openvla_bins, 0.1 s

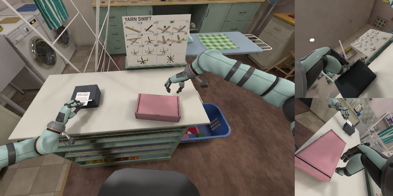R 129 -35 583, 0 62 78, -98 -16 13, 28, tips 13 19 105, 18 60 105, 4 60 105. L -325 33 573, 27 -37 89, -14 90 41, 0, tips 13 -33 104, 18 -42 105, 4 -44 105. Base. Camera 551, 0 -62 -78

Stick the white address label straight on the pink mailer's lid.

128 128 128 128 128 128 91 128 128 128 128 128 128 128 128 128 129 130 122 128 128 128 0 128 128 128 128 128 128 128 128 128 128 128 128
